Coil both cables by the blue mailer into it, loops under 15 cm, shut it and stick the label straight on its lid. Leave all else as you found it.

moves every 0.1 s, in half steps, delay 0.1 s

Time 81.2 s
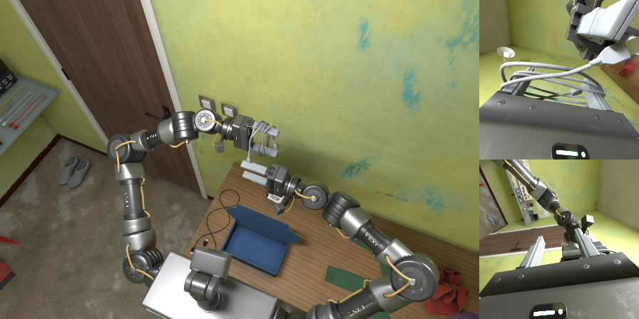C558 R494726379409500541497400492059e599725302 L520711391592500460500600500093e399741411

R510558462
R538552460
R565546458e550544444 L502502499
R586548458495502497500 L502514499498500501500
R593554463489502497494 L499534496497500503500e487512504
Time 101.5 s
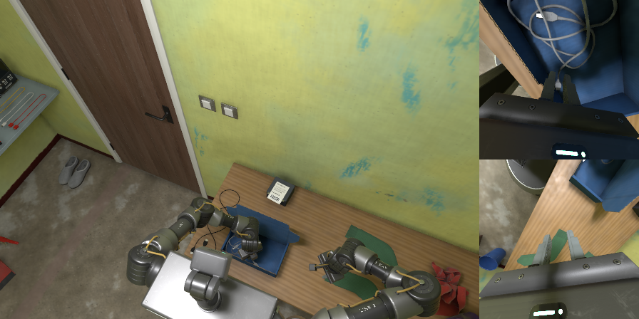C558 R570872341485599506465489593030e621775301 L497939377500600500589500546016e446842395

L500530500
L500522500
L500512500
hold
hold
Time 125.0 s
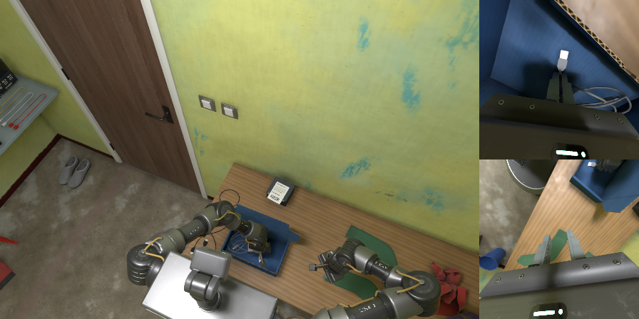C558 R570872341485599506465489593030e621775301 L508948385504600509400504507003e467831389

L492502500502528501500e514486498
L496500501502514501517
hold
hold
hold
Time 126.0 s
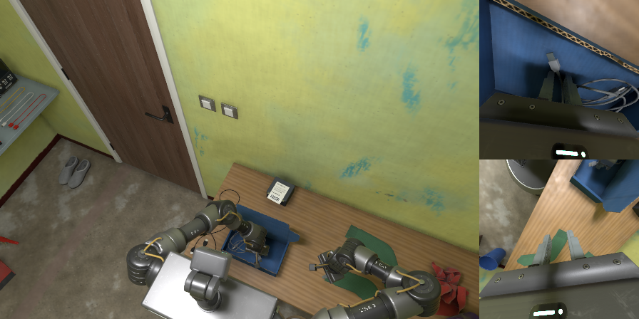C558 R570872341485599506465489593030e621775301 L506948384504599510403502524020e469828390

L499460496e489476526
L499456496500498500500
L494448493498494499500
L486442496497486497504
L474432495494472495500
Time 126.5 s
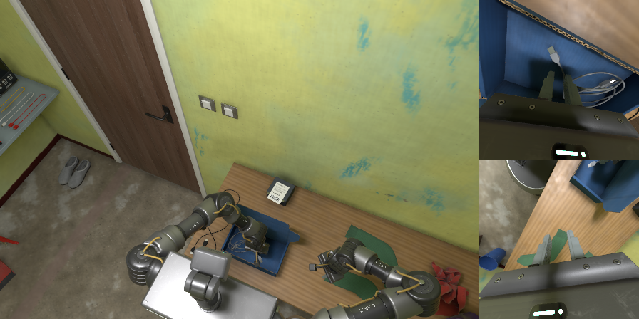C558 R570872341485599506465489593030e621775301 L505937383505599509402502522020e467822395

L463422494494462493505
L457416494494454493500
L457422494494454493500
L463438496494462493500
L474456497494474495500
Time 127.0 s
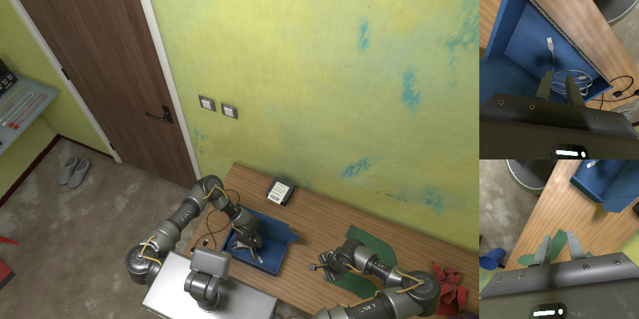C558 R570872341485599506465489593030e621775301 L496919382508599507401508490027e457811407

L487478498
hold
hold
hold
L499500498500498500500
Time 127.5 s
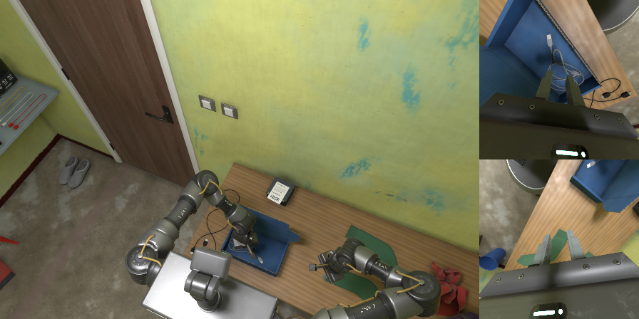C558 R570872341485599506465489593030e621775301 L494915382509599506402509482027e452807411

hold
hold
hold
hold
L498506501497492503500
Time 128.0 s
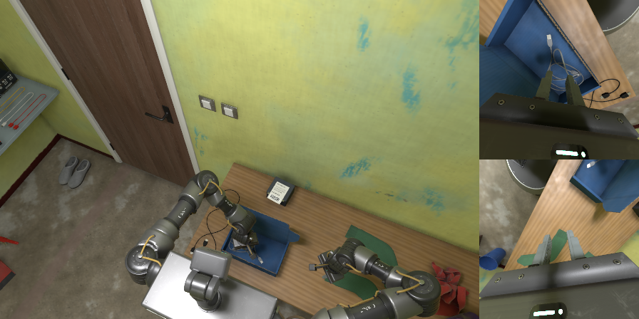C558 R570872341485599506465489593030e621775301 L494915382509599506402510481027e452807410

L498514501493482506500
L496524499488464510500
L493530498483450513500
L491538498480440516500
L493540498480440516500
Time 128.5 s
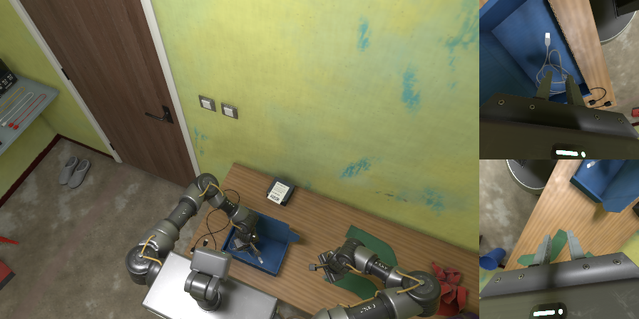C558 R570872341485599506465489593030e621775301 L493920381501600498410500456027e452812409

L493542496484450515500
L494540495487462512500
L496538495492478507500
L496536495495488504500
L496530495
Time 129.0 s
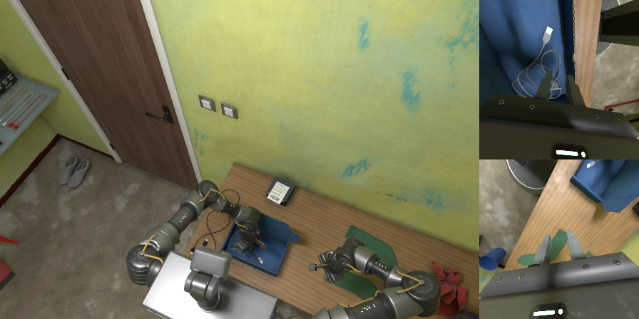C558 R570872341485599506465489593030e621775301 L492930381493599485430485430027e452821406

L499522496498498501473
L499512498
hold
hold
hold
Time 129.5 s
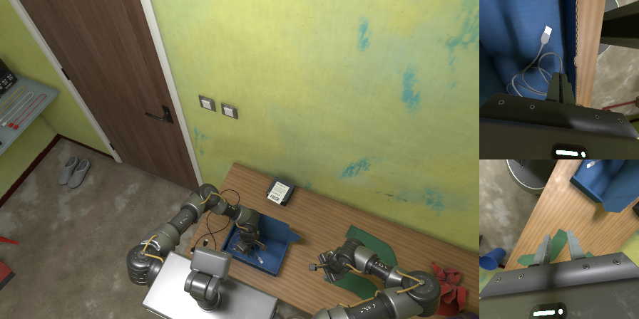C558 R570872341485599506465489593030e621775301 L492933380493598484431484429003e452825404

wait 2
L500502500
L500502500502500499500
L499508498506496498500
L499514498510494497500
L497522497513492496500
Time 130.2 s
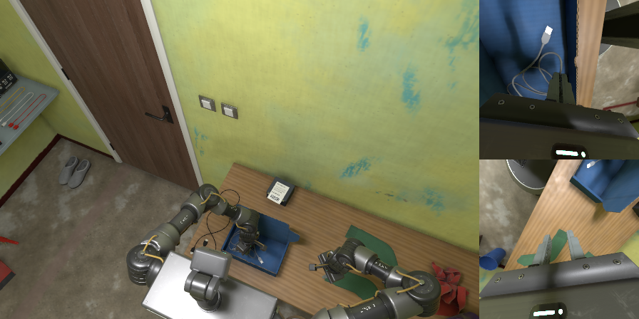C558 R570872341485599506465489593030e621775301 L492934380494599486432485428003e452825404

L497526497515490494500
L499530498519488493500
L501530502520488490500
L501530504520488490500
L502530508522488489500
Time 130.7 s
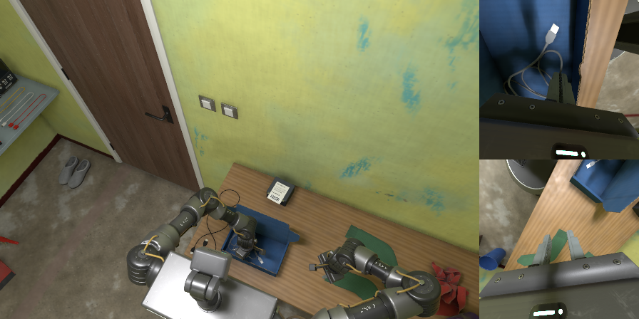C558 R570872341485599506465489593030e621775301 L492940380499600498438498422003e451830402

L503528510520488490500
L506524513518488491500
L507518517514486492500
L508514521512486492500
L507510519508490493500
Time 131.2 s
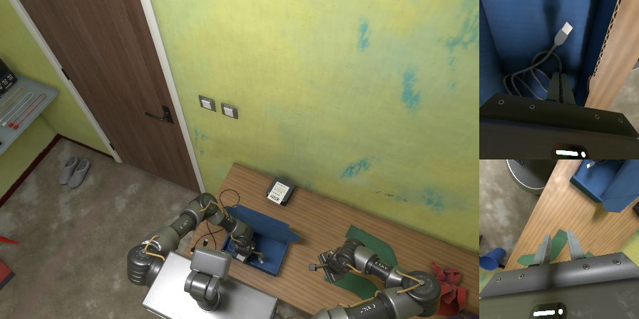C558 R570872341485599506465489593030e621775301 L493946382506599513447515417003e449836399

L504508515505492496500
L502504506494496502500
L500500500485496506531
L498498494480500510500
L496498495482500509500
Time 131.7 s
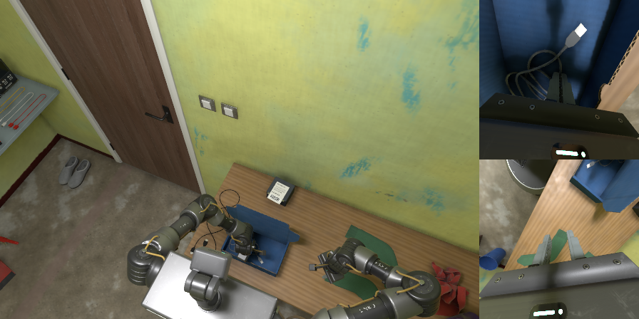C558 R570872341485599506465489593030e621775301 L494948385506599514452515413003e449837398

L498498494487500506500
hold
hold
hold
hold
L500498500
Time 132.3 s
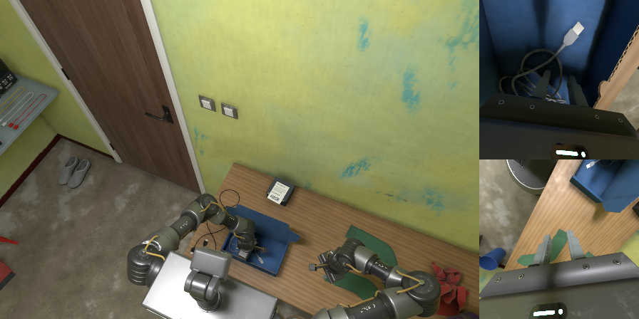C558 R570872341485599506465489593030e621775301 L493948384502600505452505412034e450836398

L500490500
L500482500
L499472498
L499466498
L499460498
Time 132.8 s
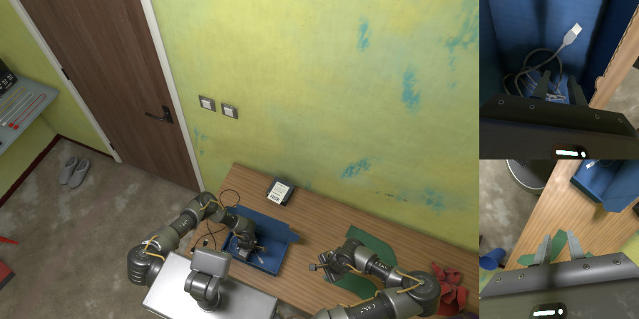C558 R570872341485599506465489593030e621775301 L493944384502600505452505412034e449834400

L498458499
L498458499
L497460497
L490456501500506500500
L476452503501516502497
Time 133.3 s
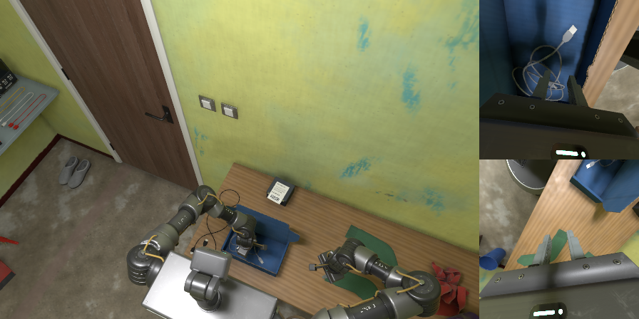C558 R570872341485599506465489593030e621775301 L493934383502600505452506413034e448828404

L457444510501528502500
L441440511501540502500
L432438516502546501500
L433442513502546501500
L445454512502536501500
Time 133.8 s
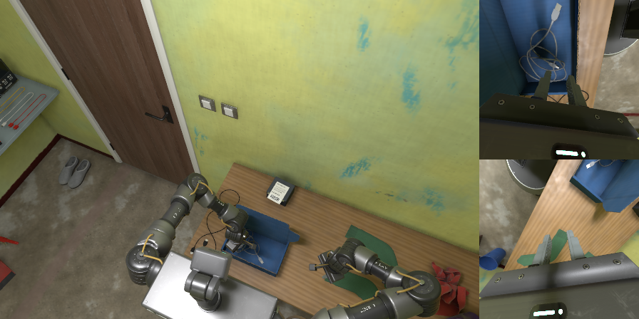C558 R570872341484599506465489593030e621775301 L481920386503600506429506429031e441817412

L460468507501524502500
L480484504501512502500
hold
hold
hold
